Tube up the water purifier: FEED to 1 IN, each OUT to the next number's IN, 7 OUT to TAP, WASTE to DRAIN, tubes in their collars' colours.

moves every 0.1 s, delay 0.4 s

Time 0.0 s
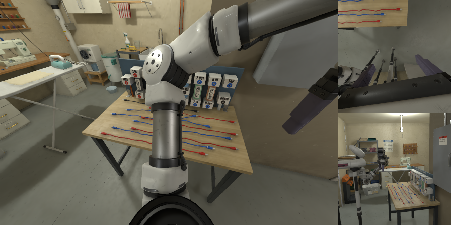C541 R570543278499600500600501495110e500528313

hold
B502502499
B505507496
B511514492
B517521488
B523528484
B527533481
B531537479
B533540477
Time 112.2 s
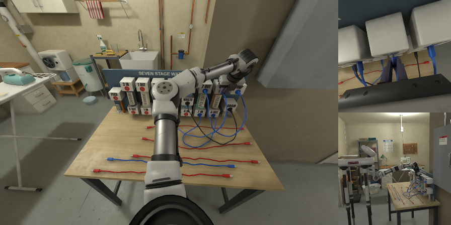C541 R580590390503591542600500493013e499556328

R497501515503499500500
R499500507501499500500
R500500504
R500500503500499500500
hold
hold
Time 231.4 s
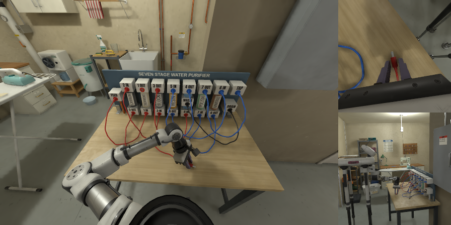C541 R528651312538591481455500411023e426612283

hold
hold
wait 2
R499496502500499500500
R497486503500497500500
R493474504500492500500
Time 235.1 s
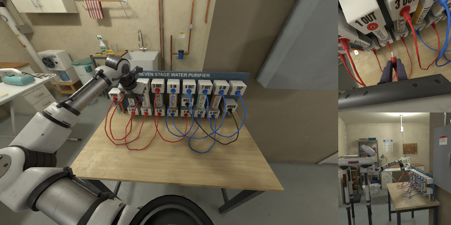C541 R461591375509591541597500478013e418568273

R500502510
hold
hold
hold
hold
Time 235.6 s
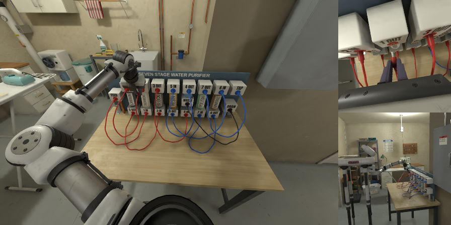C541 R458591390502591542600501494013e424564285

hold
R503499505
R506500510500501499500
R505501512
R502503510
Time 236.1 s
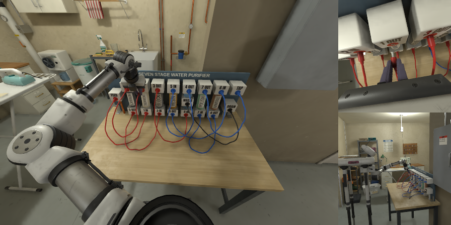C541 R458591390502591542600501494013e425565285

R500501509
R501500509
R501499510501500500500
R502499512503500500500
R502499509
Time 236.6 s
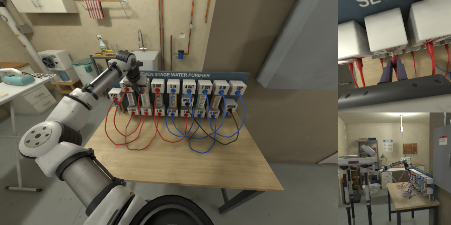C541 R459591395503591542600500493013e427565289

R502499508503500500500
R502499508
R503499509504500500500
R503499510
R503499511
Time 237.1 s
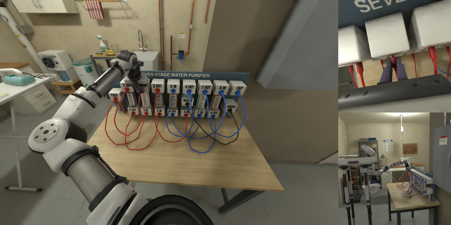C541 R459592398503591541600500494013e429566292

R503500511504501499500
R503500510505501499500
R504500511
hold
R502499506503500499500e499498498
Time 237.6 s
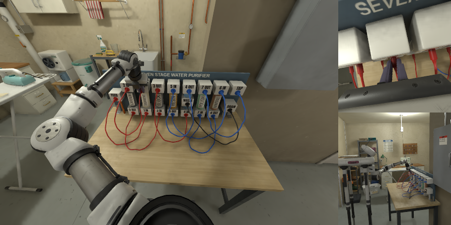C541 R460592399502591542600500494013e429566293

R501499500501500499500
R500498498
R501498497500501500500
R501498497
hold
hold
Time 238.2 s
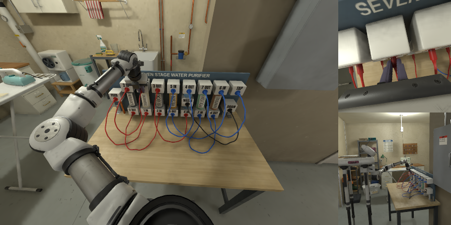C541 R459592398503591542600500494013e429565292

R500499499500500500500
hold
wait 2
R500500500
hold
hold
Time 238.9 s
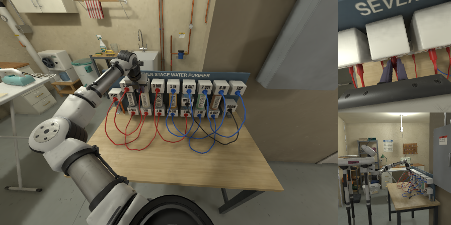C541 R459592399503591542600500494013e429565292

hold
R500500500500500500522
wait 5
R500497498
R500488491
R500478482
R499469470
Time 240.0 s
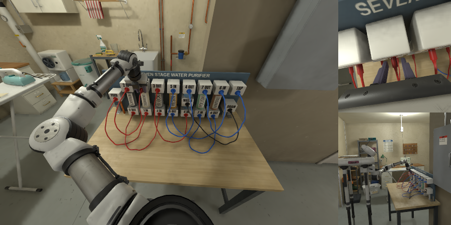C541 R459592399503591542600500494035e429565292

R497465461e488483472
R496465454e486484465
R497469450e486486462
R497471449e488488463
R497472452e490490465
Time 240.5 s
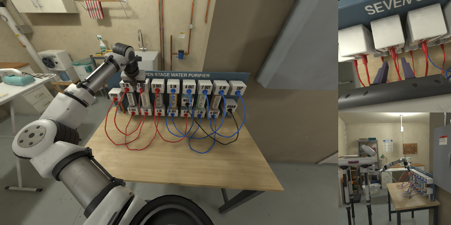C541 R459582390503591542600500494035e427562288

R498477462e493493473
R499484474e496495482
R499492487
hold
hold
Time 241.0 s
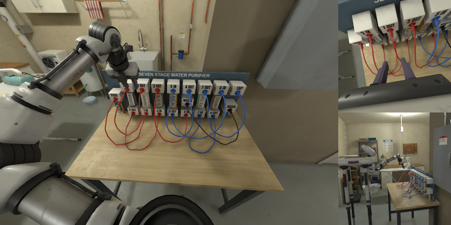C541 R458568368503590543600500494035e420555270

hold
hold
hold
hold
hold
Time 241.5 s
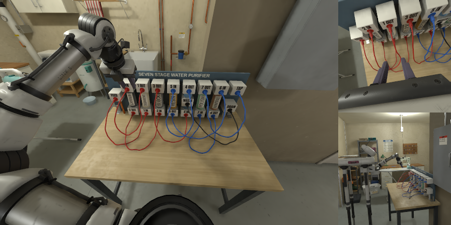C541 R457564360503591542600500494035e419554265

hold
hold
hold
hold
hold
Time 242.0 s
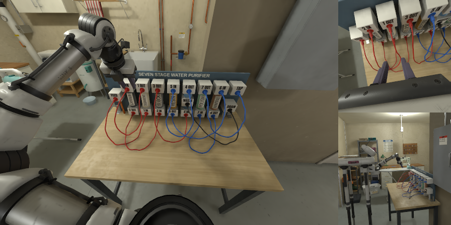C541 R457564361503591542600500494035e419554265

hold
hold
hold
hold
hold
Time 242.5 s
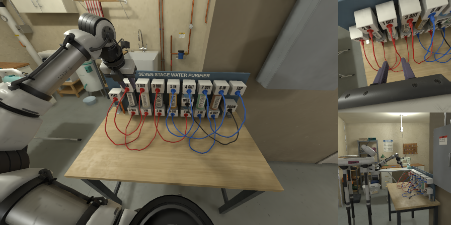C541 R457564361503591542600500494035e419554265

done
